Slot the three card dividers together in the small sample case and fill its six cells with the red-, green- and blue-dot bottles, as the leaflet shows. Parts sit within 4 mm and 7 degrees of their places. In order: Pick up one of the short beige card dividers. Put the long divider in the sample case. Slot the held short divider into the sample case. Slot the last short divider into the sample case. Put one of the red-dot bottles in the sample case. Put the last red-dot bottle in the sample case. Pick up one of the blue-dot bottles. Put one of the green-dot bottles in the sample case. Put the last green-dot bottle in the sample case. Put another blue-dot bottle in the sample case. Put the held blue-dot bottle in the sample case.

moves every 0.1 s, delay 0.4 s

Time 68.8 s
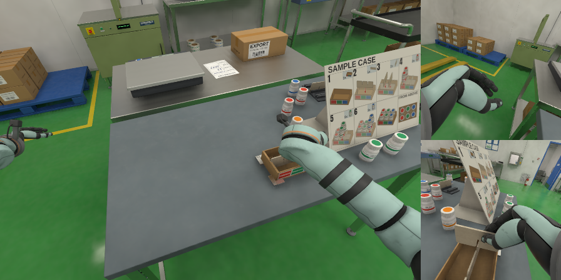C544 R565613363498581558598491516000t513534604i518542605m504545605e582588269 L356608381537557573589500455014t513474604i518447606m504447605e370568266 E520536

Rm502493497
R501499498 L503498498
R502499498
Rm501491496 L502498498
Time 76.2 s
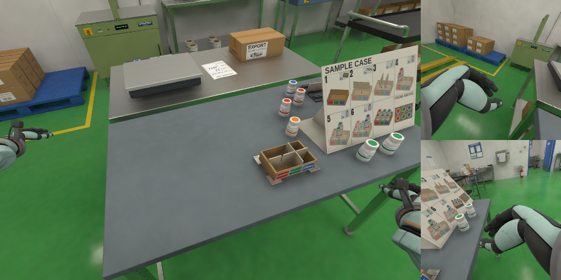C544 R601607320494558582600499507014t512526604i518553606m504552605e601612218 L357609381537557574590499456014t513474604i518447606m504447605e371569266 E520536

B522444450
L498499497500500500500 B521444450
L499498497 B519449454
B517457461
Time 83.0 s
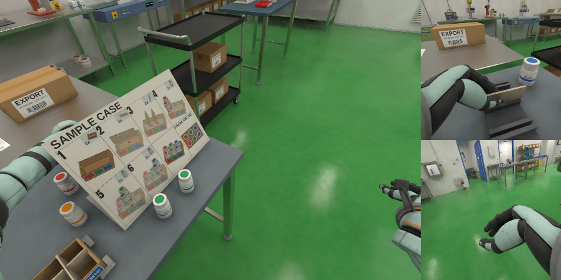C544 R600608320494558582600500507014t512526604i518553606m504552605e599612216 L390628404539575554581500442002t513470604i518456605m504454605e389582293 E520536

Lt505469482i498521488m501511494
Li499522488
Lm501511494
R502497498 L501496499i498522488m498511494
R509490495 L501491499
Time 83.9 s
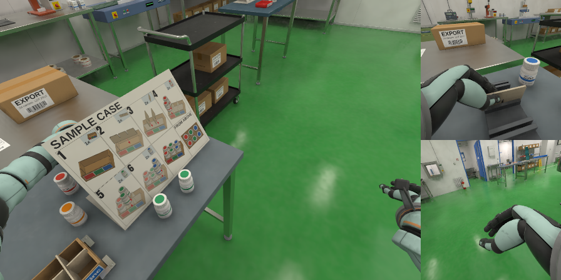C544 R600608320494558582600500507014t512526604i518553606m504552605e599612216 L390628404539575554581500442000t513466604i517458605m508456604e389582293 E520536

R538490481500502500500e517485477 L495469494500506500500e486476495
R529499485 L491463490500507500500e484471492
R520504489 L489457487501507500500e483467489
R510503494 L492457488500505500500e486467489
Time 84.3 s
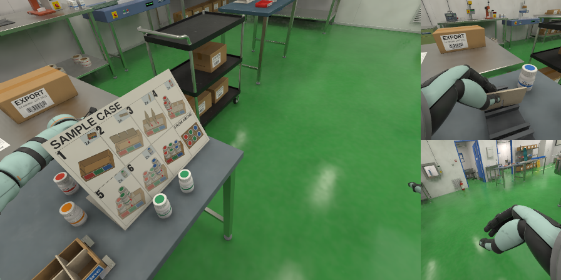C544 R609600315495558582600500506014t512526604i518553606m504552605e606607212 L390622404539575554581500441000t512466604i518458605m507456605e387578293 E520536

R503501497 L498457491t506470483m497512493
L501461494500500499500
L501464495500498499500
L499473492500497500500
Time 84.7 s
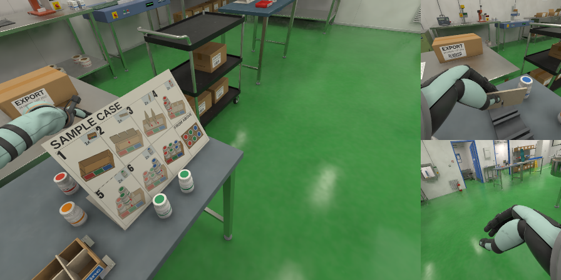C544 R623597308496557582600500504014t512526604i518553606m504552605e611602203 L387609401543575551576501435000t512466604i518458605m507456605e379566289 E520536

L497481491500498500500
L497490493500499500500
L499496497
hold
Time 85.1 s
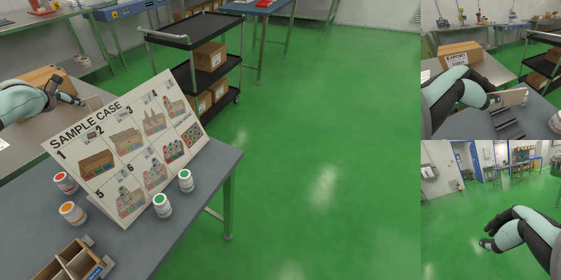C544 R624598307497558582600500504014t512526604i518553606m504552605e611602202 L386590398544574550575500434000t512466604i518458605m506456605e376553286 E520536

hold
hold
hold
B501499502
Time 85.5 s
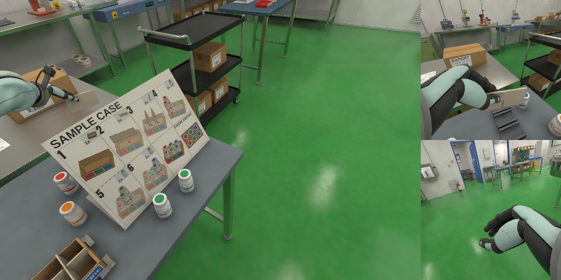C544 R624598307497557582600500504014t512526604i518553606m504552605e611602202 L385585396543574551576500435000t512466604i518458605m506456605e375548284 E520536

B503497507
B505494515
Lt507470483 B508491524
B511489532
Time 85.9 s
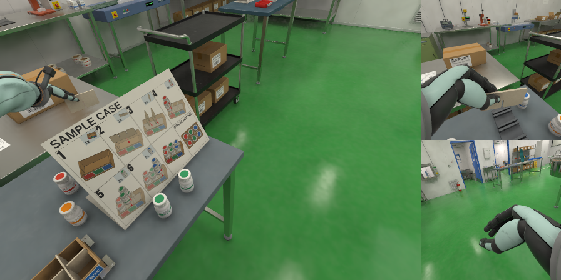C544 R624598307497557582600500504014t512526604i518553606m504552605e611602202 L385585396543574551576500435000t512466604i518458605m506456605e375549284 E520536

B513486539
B515483546
B518481553
B521479560
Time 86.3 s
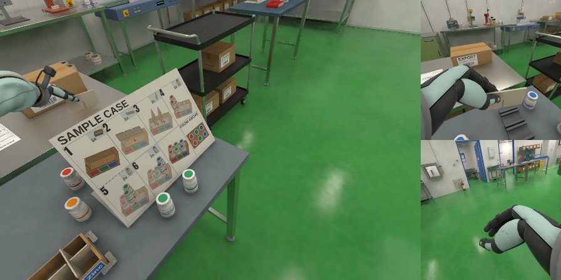C544 R625598308497557582600500504014t512526604i518553606m504552605e610602201 L385585396543574551576500435000t513466604i518458605m506456605e376549286 E520536

B522477565
B524475570
B526474573
B527473577
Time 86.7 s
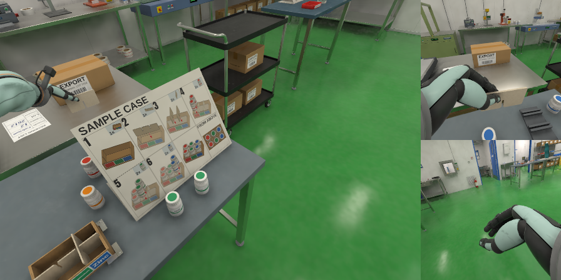C544 R625598308497557582600500504014t512526604i518553606m504552605e609602199 L385585396543574551576500435000t513466604i518458605m506456605e376549287 E520536

B527472579
B528471581
B529471582
Lt507470483m498513493 B529472582
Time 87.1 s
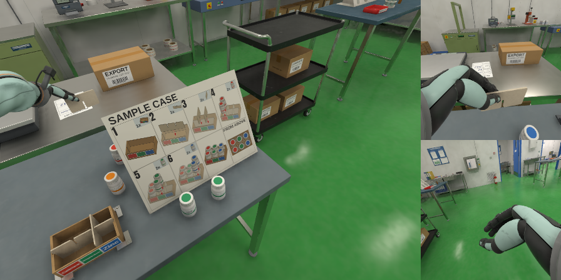C544 R624598308497557582600500504014t512526604i518553606m504552605e609602199 L385585396543574551576500435000t513466604i518458605m506456605e375549287 E520536

B528472581
B528472579
Lm500509495 B527473576
B525474573
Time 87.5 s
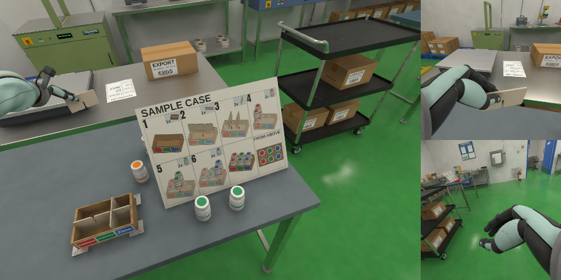C544 R624598308497557582600500504014t512526604i518553606m504552605e611602203 L385585396543574551576500435000t513466604i518458605m506456605e375549285 E520536

B524476568
Lm499510494 B522478563
B520479558
B518481552
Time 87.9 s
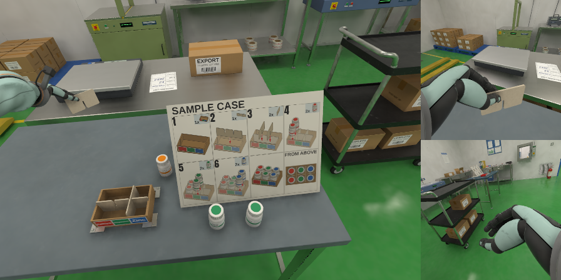C544 R624598308497558582600500504014t512526604i518553606m504552605e608602198 L385585396543574551576500435000t514466604i518457605m505457605e375549287 E520536

B515484545
B513486538
B510489530
B507492522
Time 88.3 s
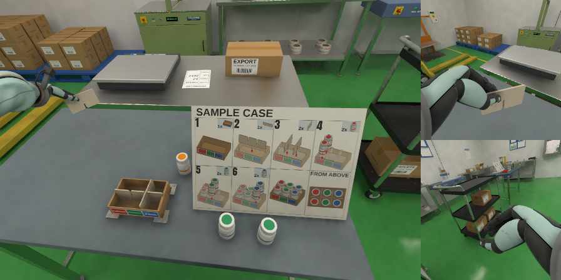C544 R624598307497558582600500504014t512526604i518553606m504552605e609602199 L385585396543574551576500435000t514466604i518457605m505457605e375549286 E520536

B505495514
B502498506
hold
hold
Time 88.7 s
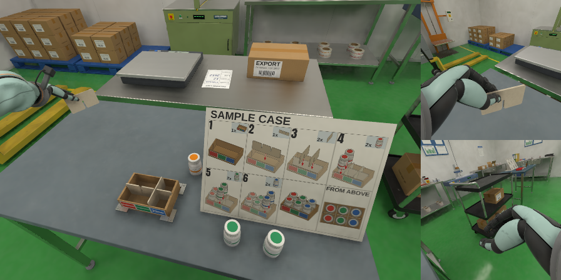C544 R624598307497558582600500504014t512526604i518553606m504552605e610602201 L385585396543574551576500435000t514466604i518457605m505457605e375548284 E520536

hold
hold
hold
L506505492500504500500
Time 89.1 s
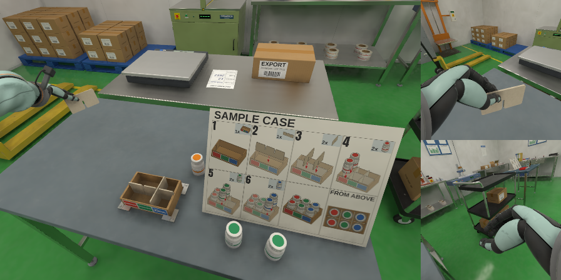C544 R624598307497558582600500504014t512526604i518553606m504552605e611602202 L385585396543574551576500435000t514466604i518457605m505457605e375548284 E520536

L513514486500508500500
L520524483501512500500
L527532484501516500500
L532536487501518500500
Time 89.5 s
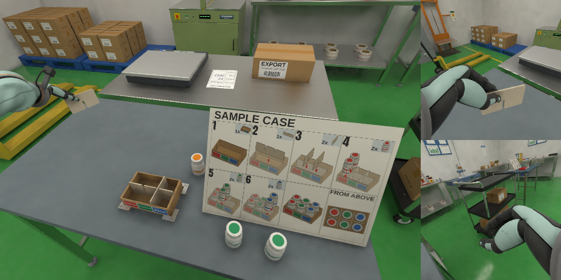C544 R624598307497558582600500504014t512526604i518553606m504552605e611602202 L385585396543574551576500435000t514466604i518457605m505457605e375549284 E520536

L536536491501518500500
L541531496501517500500t505470483i497522487
L545526499501516500500
L548519498501515500500
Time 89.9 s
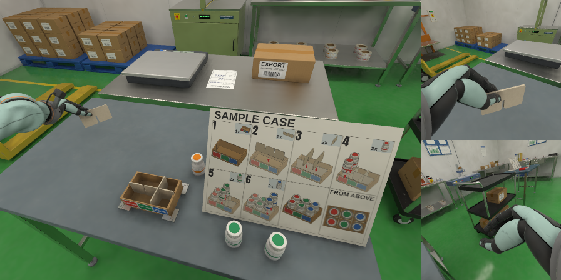C544 R624598308497557582600500504014t512526604i518553606m504552605e611602202 L395598389553574542561501421000t514466604i518457605m505457605e373551281 E520536

L550512494502512500500
L546503482502508500500i497521488
L541495469501505500500
L533492458501499500500
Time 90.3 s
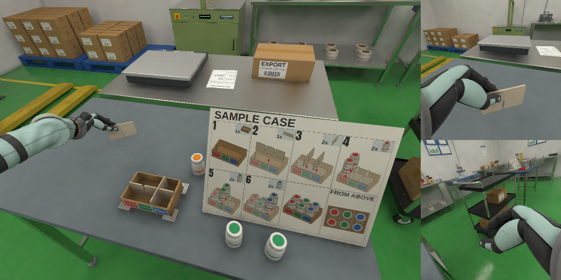C544 R624598307497558582600500504014t512526604i518553606m504552605e611602202 L414612387561574528540503408000t514467604i518458605m505457605e376563283 E520536

L524491452501493499500e494528466
L515492452502488499500
L510494455502484500500
L507496461501481500500
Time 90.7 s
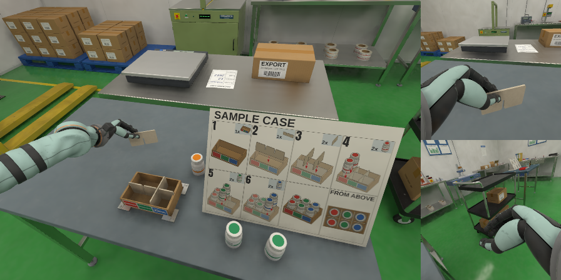C544 R624598307497557582600500504014t512526604i518553606m504552605e611602202 L433613378563574524530505405000t514467604i518458605m505457605e377570282 E520536

L505497468501481500500
L503498472501481500500
L502499475501481500500
L502500477500481500500e525532492
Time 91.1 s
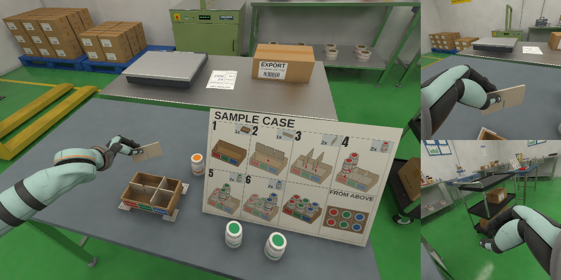C544 R624598308497557582600500504014t512526604i518553606m504552605e611602203 L439611359557573538548507413000t514466604i518457605m505457605e376585267 E520536

L502499479500481500500e529531495
L502500481500481501500
L502501483501481501500
L502502484500481501500t504471483i497522487
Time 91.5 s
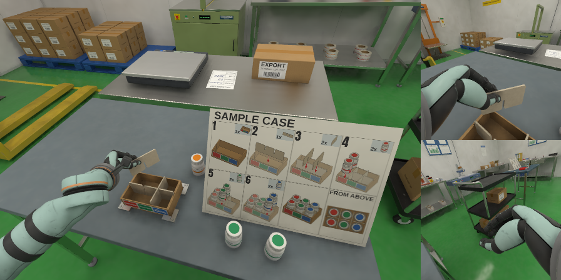C544 R624598308497557582600500504014t512526604i518553606m504552605e611602203 L440610348545572554571508430000t514466604i518457605m505457605e384600258 E520536

L502502485500482501500
L501503487500483501500e547524491
L501503490500484501500e544519492
L501503493500487500500e532512496
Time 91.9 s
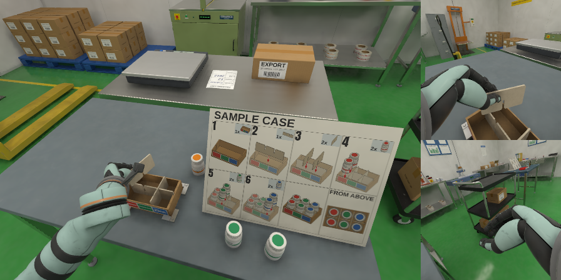C544 R624598308497557582600500504014t512526604i518553606m504552605e611602203 L440611340527571565588509453000t514466604i518457605m505457605e398613255 E520536

L500502496500491500500e521506497
L499502498e512503498
Le504501500
L499500499500499500500
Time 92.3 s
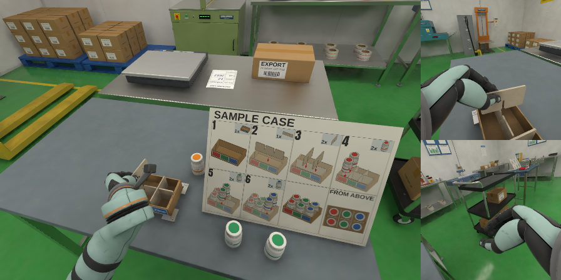C544 R624598308497557582600500504014t512526604i518553606m504552605e611602203 L440612335512571569596510473000t514467604i518458605m505457605e417623251 E520536

hold
hold
hold
hold
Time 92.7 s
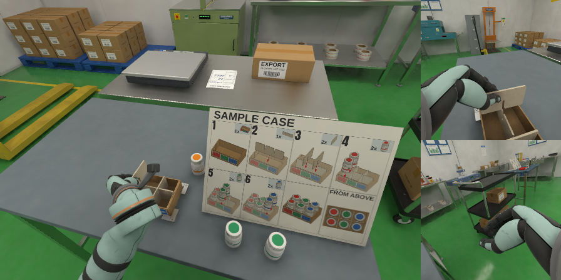C544 R624598308497557582600500504014t512526604i518553606m504552605e610602203 L440613335506571570598510481000t514467604i518458605m505457605e422625250 E520536

hold
L498500500
hold
L499499499
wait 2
L500500499
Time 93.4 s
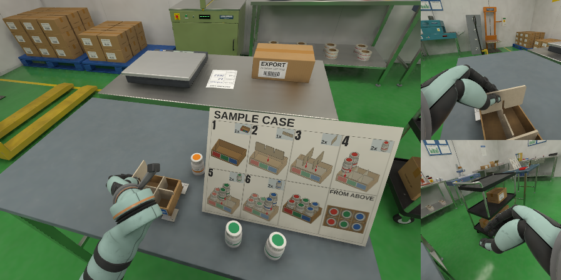C544 R624598308497557582600500504014t512526604i518553606m504552605e610602203 L440613335506571570598510481000t514467604i518458605m505457605e423625250 E520536

L501501499499497499500
L502502500
L501504500500498499500
L499504499
L499504499
L499505499
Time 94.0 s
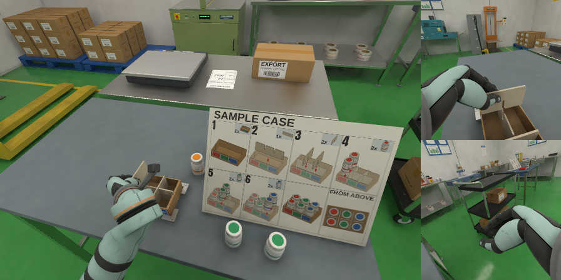C544 R624598308497557582600500504014t512526604i518553606m504552605e611602203 L440613335506571570598510482000t514467604i518458605m505457605e424626250 E520536

L499505499e500500495
L499504499e502500495
L499504500e501500496
L499505500e500500497
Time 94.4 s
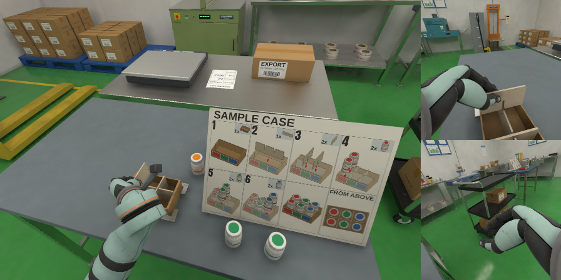C544 R624598308497557582600500504014t512526604i518553606m504552605e610602203 L441615335504572570598509485000t514467604i518458605m505457605e425626249 E520536

L499504499
L499504499
L499505499
L499505499
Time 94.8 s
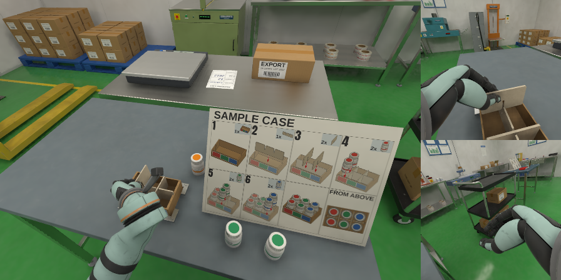C544 R624598308497557582600500504014t512526604i518553606m504552605e610602203 L441618335504572569598509485000t514467604i518458605m505457605e425626247 E520536

L500504499
L500504500
L499504500
L499504499
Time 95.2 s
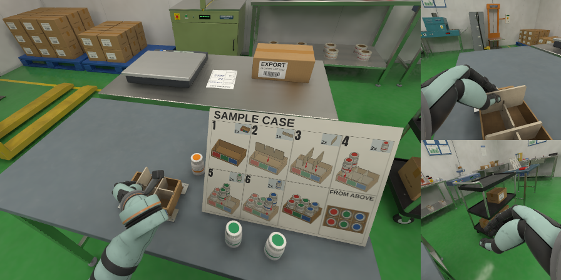C544 R624598308497557582600500504014t512526604i518553606m504552605e610602203 L441621335504572570598509485000t514467604i518458605m505457605e424626246 E520536

L499505499
L499505499
L499504499
L499504499
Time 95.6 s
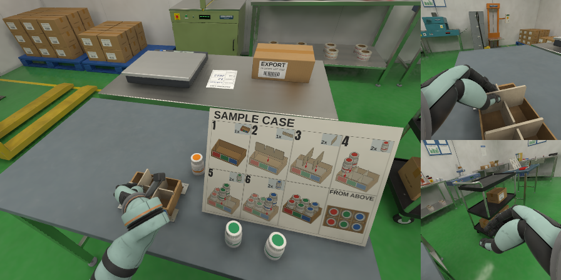C544 R624598308497557582600500504014t512526604i518553606m504552605e610602203 L441623335504572570598509485000t514467604i518458605m505457605e423625245 E520536

L499505500e502500496
L500504500e503501496
L500504499e502501497
L499504499e501500497
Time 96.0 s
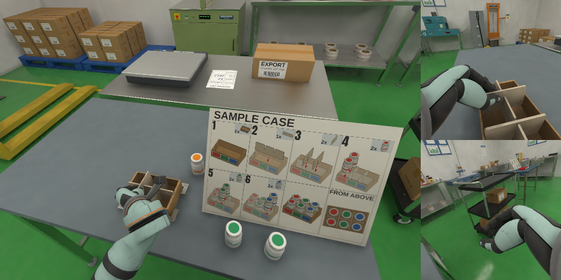C544 R624598308497557582600500504014t512526604i518553606m504552605e610602203 L441626335504572570598509485000t514467604i518458605m505457605e422625244 E520536

Le501500498
hold
hold
hold
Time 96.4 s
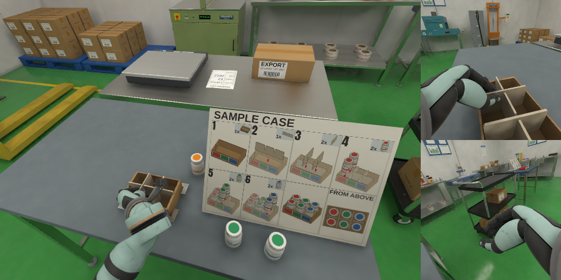C544 R624598308497557582600500504014t512526604i518553606m504552605e610602203 L441628335504572570598509485000t514467604i518458605m505457605e423625243 E520536

Lt502480491i498514493m499507496
Lt500495498i500503498m500502499
Lt500501500i500499500m500499500
Lt500501500i500499500m500499500
Lt500502500i500499500m500498500
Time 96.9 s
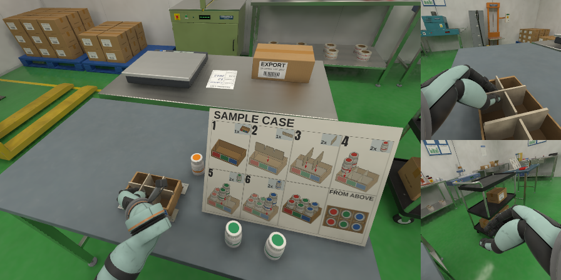C544 R624598308497557582600500504014t512526604i518553606m504552605e610602203 L441629335504572570598509485000t514467604i518458605m505457605e423625242 E520536

Lt500502500i500498500m500498500
Lt500506500i500492500m500494500
Lt499506500m499494500
Lt499503500
L499498499m499498500
